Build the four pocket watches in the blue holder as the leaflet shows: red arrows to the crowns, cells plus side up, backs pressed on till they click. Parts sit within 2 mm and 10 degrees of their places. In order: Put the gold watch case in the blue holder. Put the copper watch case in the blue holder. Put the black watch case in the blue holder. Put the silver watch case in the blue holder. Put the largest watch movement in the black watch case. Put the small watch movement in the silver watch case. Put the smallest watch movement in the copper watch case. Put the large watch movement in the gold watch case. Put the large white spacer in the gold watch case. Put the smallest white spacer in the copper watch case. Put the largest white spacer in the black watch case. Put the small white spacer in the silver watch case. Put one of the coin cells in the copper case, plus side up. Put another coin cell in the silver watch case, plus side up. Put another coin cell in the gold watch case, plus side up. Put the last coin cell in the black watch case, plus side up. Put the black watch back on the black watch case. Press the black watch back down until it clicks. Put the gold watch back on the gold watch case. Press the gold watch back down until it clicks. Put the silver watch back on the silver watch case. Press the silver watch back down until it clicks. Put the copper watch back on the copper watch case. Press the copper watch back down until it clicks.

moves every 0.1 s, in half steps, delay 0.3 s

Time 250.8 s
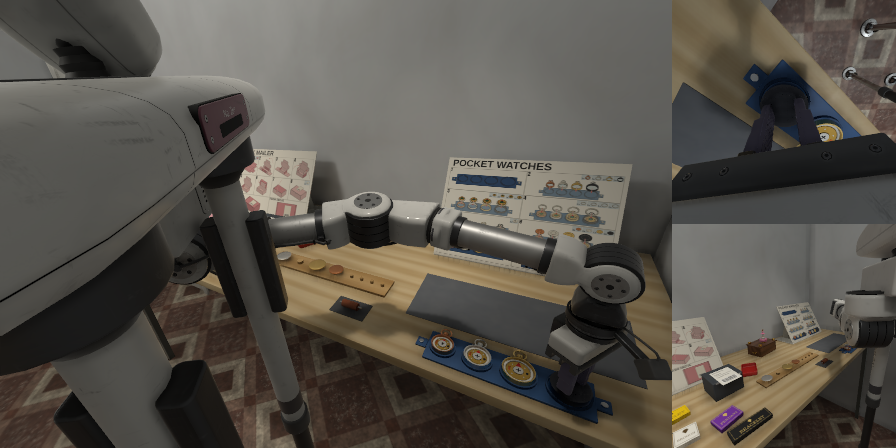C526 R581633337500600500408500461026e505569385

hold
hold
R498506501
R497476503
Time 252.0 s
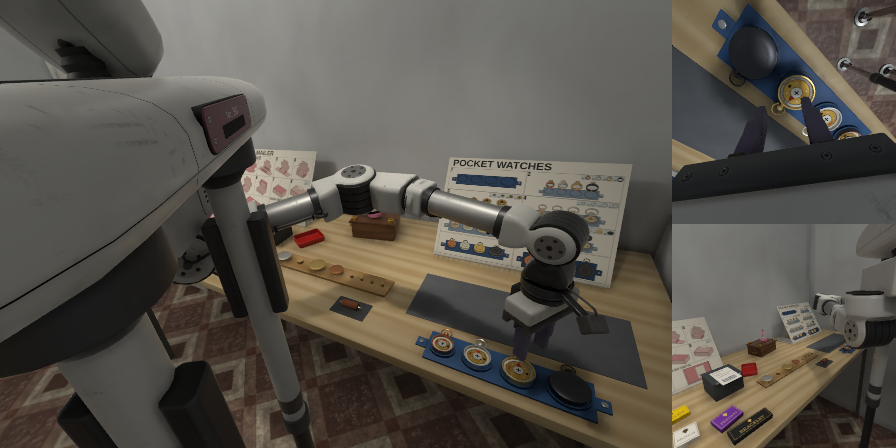C526 R564624354501600500408501461056e498560415

R401500599
R403500599
R402500597
R402500597
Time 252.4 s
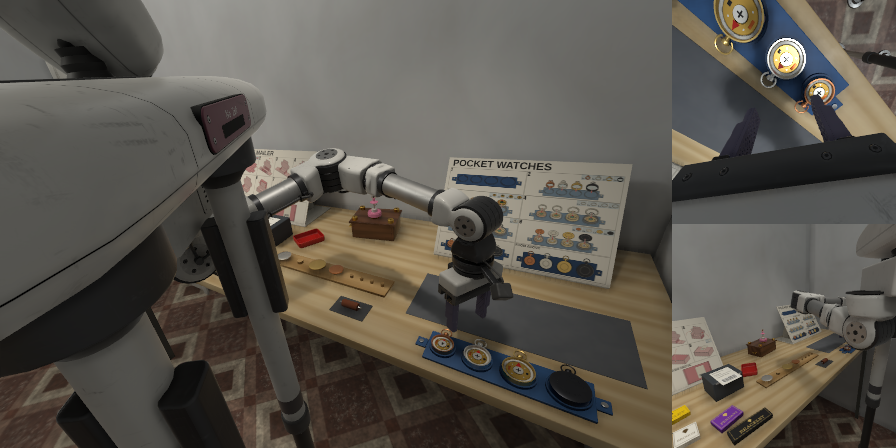C526 R544624374501600500408501461064e482557439

R401500599
R403500599
R403500599
R403500599
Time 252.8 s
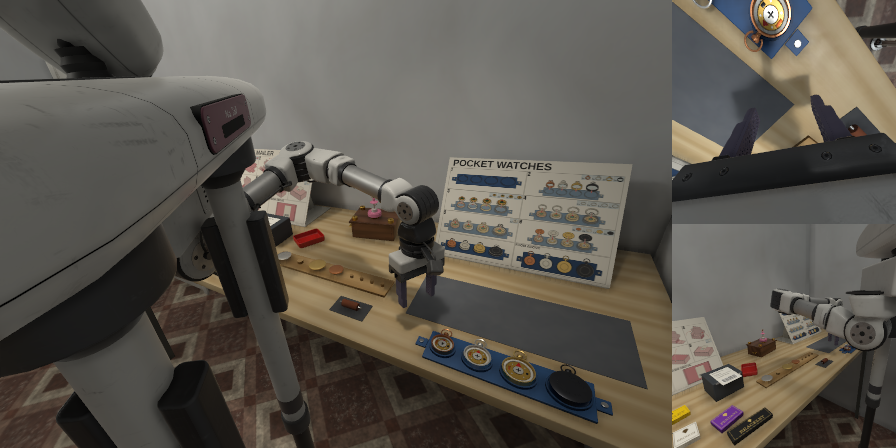C526 R523624394501600500408501461064e460554457

R403500599e355506542
R402500597
R402500597
R404500598
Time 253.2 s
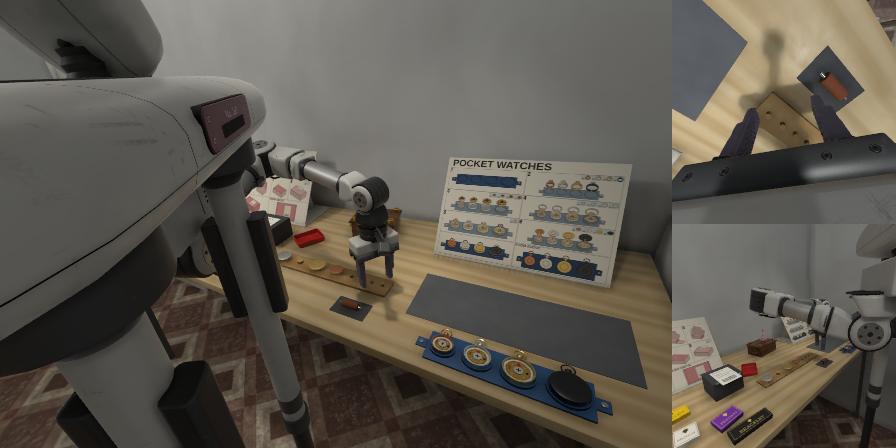C526 R503624414501600500408501461064e432554468

R404500598
R406502595
R413510586
R427520572
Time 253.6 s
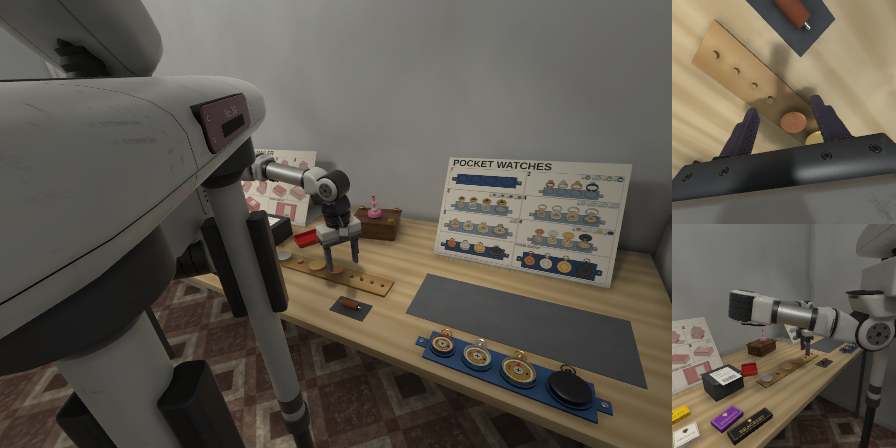C526 R483624434500600500408500461064e400555469

R455528545
R479530523500500500500
R494520507
R499508503
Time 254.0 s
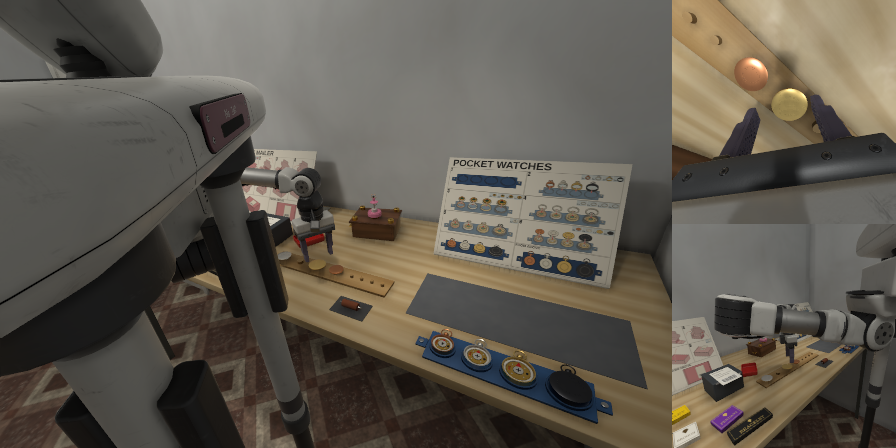C526 R468627449500600500408500461064e379558463

R502502499
hold
hold
hold
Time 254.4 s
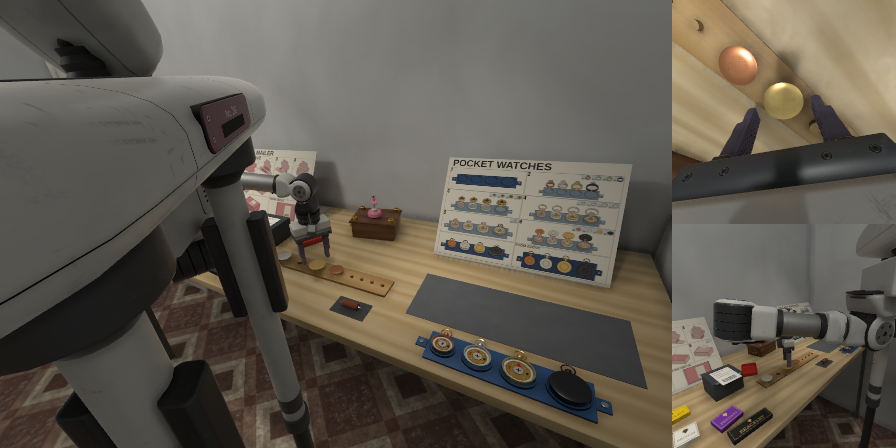C526 R467630450500600500408500461064e378559463

R500506500
R502514499
R502520499
R500520500
R500516500
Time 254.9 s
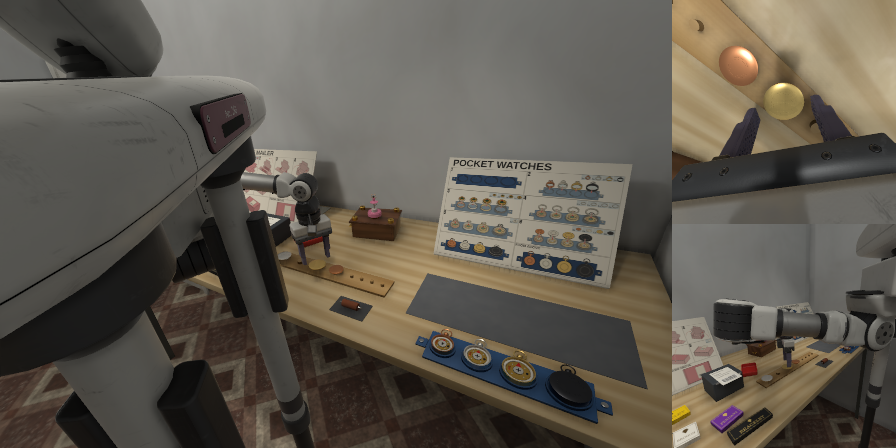C526 R467631450500600500408500461064e379560464

R500510500500500500485
hold
hold
hold
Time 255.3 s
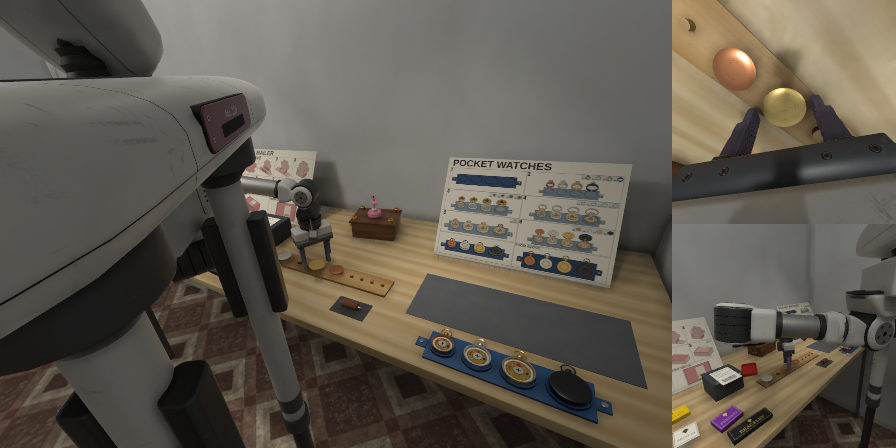C526 R467634450500600500408500461064e379562464

hold
hold
R500486500
R501470497
R512454487
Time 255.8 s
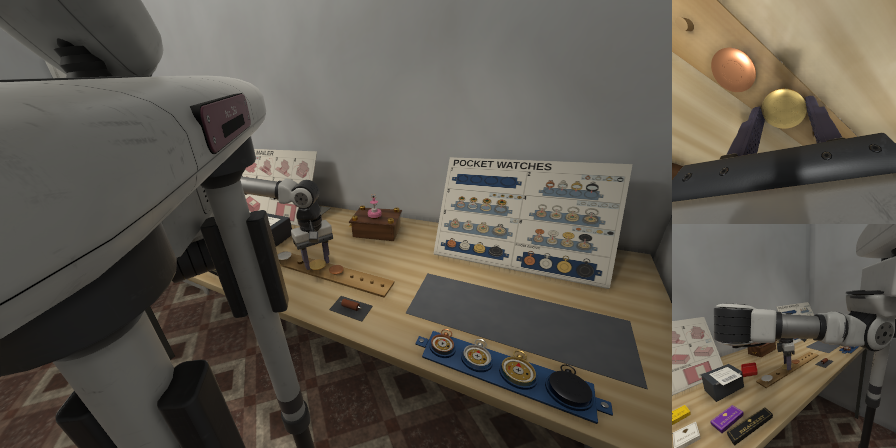C526 R467635450500600500408500461052e379562464

R527446470
R553458443
R575476420
R589490407
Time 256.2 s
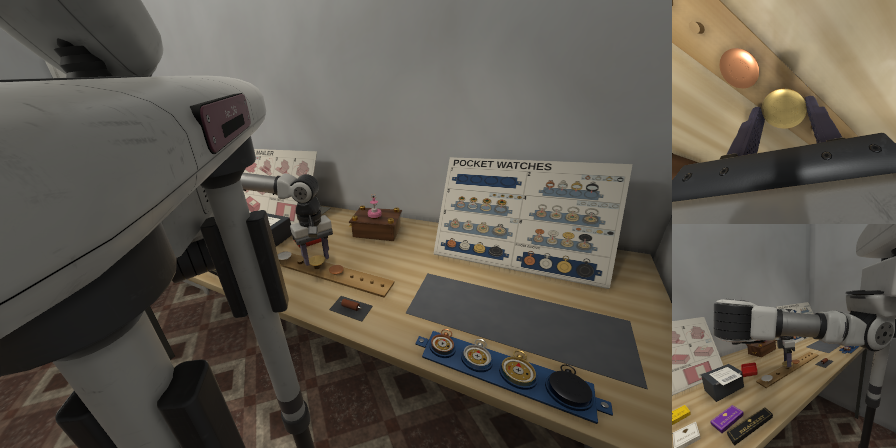C526 R469628448500600500408500461052e382557464

R592496403
R591500401
R591502401
R593500401
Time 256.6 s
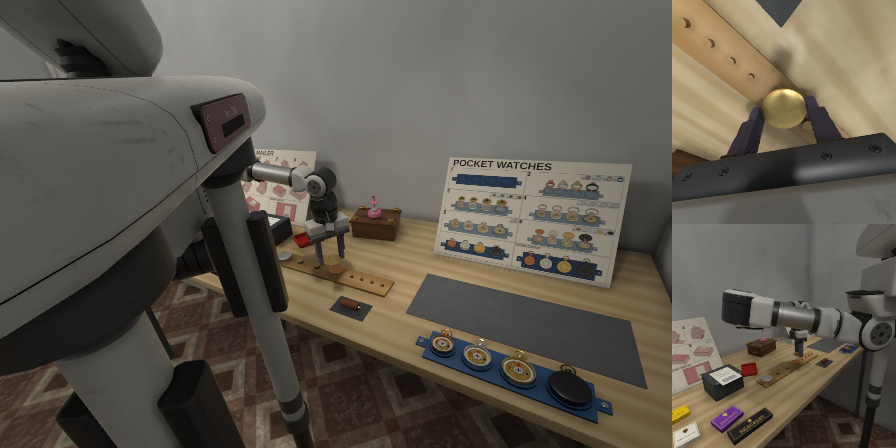C526 R485623432500600500408500461052e407554470

R593500401
R593500401500500500500
R591500401
R594500403
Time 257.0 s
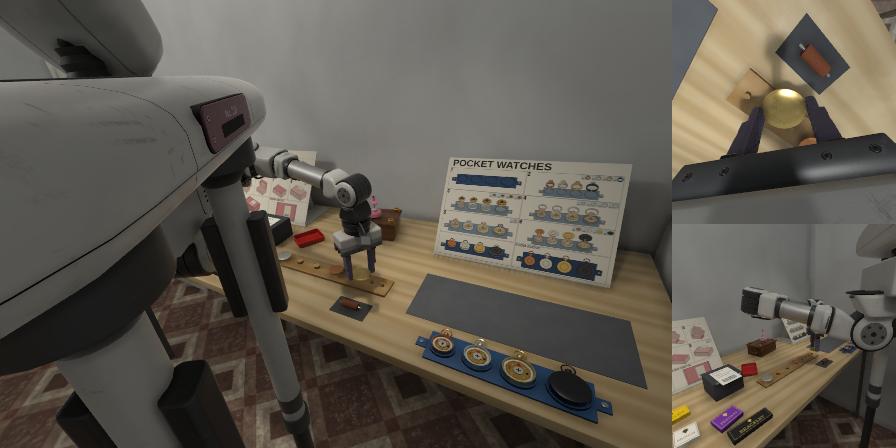C526 R504623411500600500408500461052e439553466

R594500403
R594500403
R594500403
R592500403
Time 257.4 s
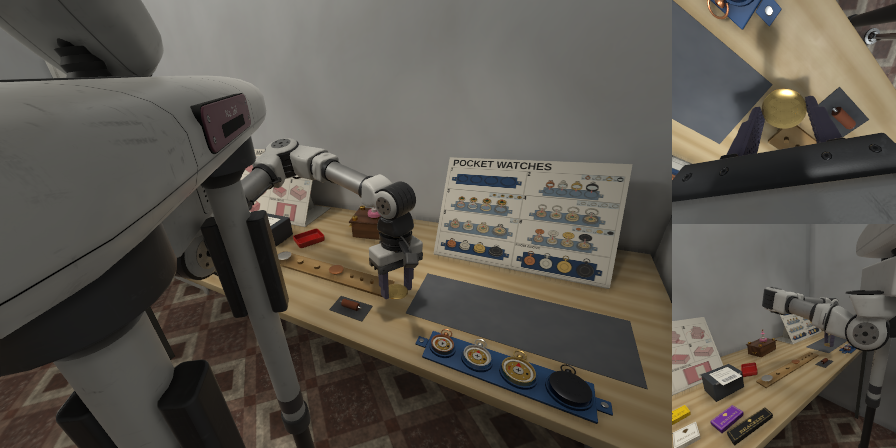C526 R523623391499600500408499461052e466553453

R592500403
R594500403
R594502405
R583510415
